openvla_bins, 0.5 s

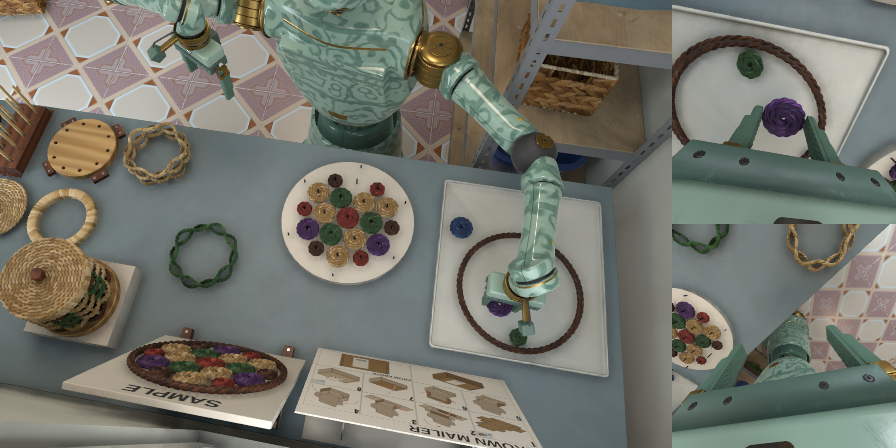R -280 -322 1083, 1 41 91, -75 -60 28, 110. L 366 176 1079, 2 41 91, -97 -22 12, 57. Base. Camera 1140, -1 -40 -92

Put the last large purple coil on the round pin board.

128 128 128 128 128 128 255 66 66 151 127 134 141 113 128 128 128
